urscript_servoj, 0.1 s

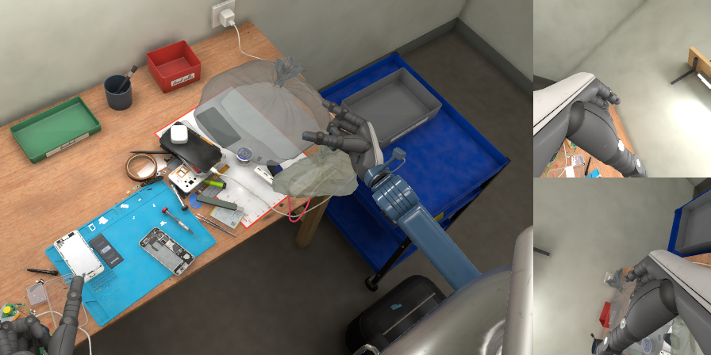R joints -13 18 -2 127 -18 -37 137, 688 -315 241, 89 46 1, 44 -85 -27, 97, tips 21 -16 175, 22 143 178, 8 63 116, -15 56 104, -30 53 107. L joints -21 20 17 138 -8 -40 123, 616 450 326, 94 -32 -6, -32 -95 7, 97, tips 21 16 175, 22 -143 178, 9 -62 106, -14 -57 94, -31 -55 85. Torso joints 419. Camera 178 408 1323, 35 -40 -85, -59 -79 13
servoj([-0.2254, 0.3131, -0.0266, 2.2138, -0.3152, -0.6482, 2.3914]) # right
rq_move(73) # right
set_thumb([0.021, -0.016, 0.175]) # right
set_index([0.022, 0.143, 0.178]) # right
set_middle([0.008, 0.063, 0.116]) # right
set_ring([-0.015, 0.056, 0.104]) # right
set_little([-0.030, 0.053, 0.107]) # right
servoj([-0.3602, 0.3534, 0.2973, 2.4015, -0.1448, -0.7052, 2.1382]) # left
rq_move(73) # left
set_thumb([0.021, 0.016, 0.175]) # left
set_index([0.022, -0.143, 0.178]) # left
set_middle([0.009, -0.062, 0.106]) # left
set_ring([-0.014, -0.057, 0.094]) # left
set_little([-0.031, -0.055, 0.085]) # left
set_torso([0.419])

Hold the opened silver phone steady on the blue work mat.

servoj([-0.2250, 0.3128, -0.0266, 2.2131, -0.3161, -0.6476, 2.3913]) # right
set_thumb([0.021, -0.015, 0.175]) # right
set_index([0.022, 0.148, 0.176]) # right
set_middle([0.008, 0.062, 0.107]) # right
set_ring([-0.015, 0.057, 0.095]) # right
set_little([-0.031, 0.055, 0.086]) # right
rq_move(74) # left
set_thumb([0.021, 0.015, 0.175]) # left
set_index([0.022, -0.148, 0.176]) # left
set_little([-0.030, -0.055, 0.084]) # left
